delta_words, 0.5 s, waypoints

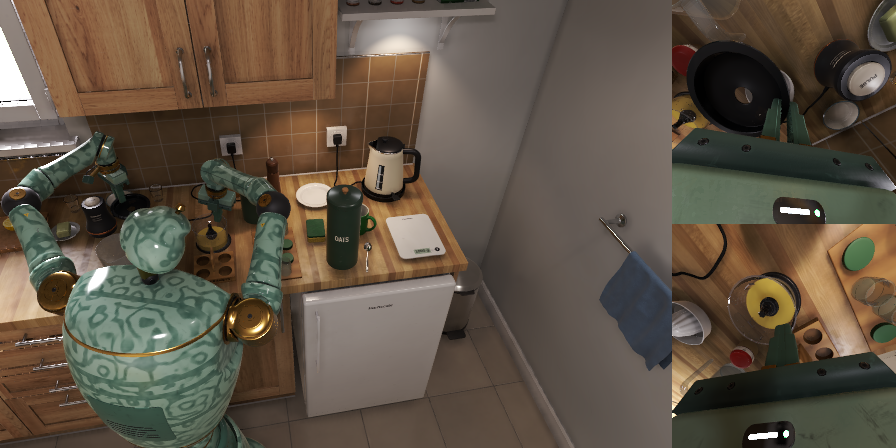R -373 1077 1224, -13 99 10, 97 14 -17, 0. L -706 1038 1274, 0 100 1, -77 -1 63, 10. Base. Camera 1215, 2 67 74, 100 -2 0

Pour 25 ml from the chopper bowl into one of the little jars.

R left 1 down 24 away 3 tipnear 5 cw 8 tipright 3 open 1 L left 101 down 6 near 46 ccw 4 close 10 B500500500
